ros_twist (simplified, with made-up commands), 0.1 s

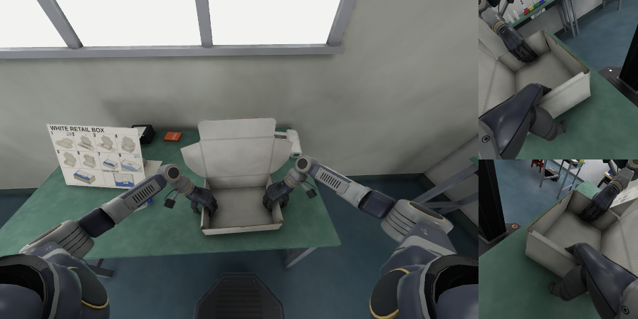R 423 -166 784, -17 -11 -98, -15 99 -8, 40, tips 15 22 124, 21 77 126, 4 78 125, -12 76 122, -30 73 109. L 396 155 784, -20 8 -98, -1 100 8, 34, tips 16 -28 123, 21 -76 125, 4 -76 125, -13 -75 122, -30 -74 109. Base. Head 0 48. Camera 106 0 1450, 67 0 -74, 0 -100 0

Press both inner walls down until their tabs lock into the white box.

right_twist: {linear: {x: -0.001, y: 0.007, z: -0.006}, angular: {x: 0.00, y: 0.00, z: 0.00}}
right_gripper: {position: 0.004}
right_thumb: {thumb_x: 0.011, thumb_y: 0.094, thumb_z: -0.038}
right_index: {index_x: -0.005, index_y: -0.053, index_z: -0.015}
right_middle: {middle_x: 0.000, middle_y: -0.025, middle_z: -0.006}
right_ring: {ring_x: 0.000, ring_y: -0.011, ring_z: -0.002}
right_little: {little_x: 0.000, little_y: 0.000, little_z: 0.000}
left_twist: {linear: {x: 0.000, y: -0.005, z: 0.003}, angular: {x: 0.00, y: 0.00, z: 0.00}}
left_gripper: {position: 0.000}
left_thumb: {thumb_x: 0.005, thumb_y: -0.027, thumb_z: -0.013}
left_index: {index_x: 0.001, index_y: 0.017, index_z: -0.007}
left_middle: {middle_x: 0.000, middle_y: 0.011, middle_z: 0.001}
left_ring: {ring_x: 0.000, ring_y: 0.009, ring_z: 0.000}
left_little: {little_x: 0.000, little_y: 0.000, little_z: 0.000}
cmd_vel: {linear: {x: 0.000, y: 0.000}, angular: {z: 0.00}}
head: {pan: 0.00, tilt: 0.00}
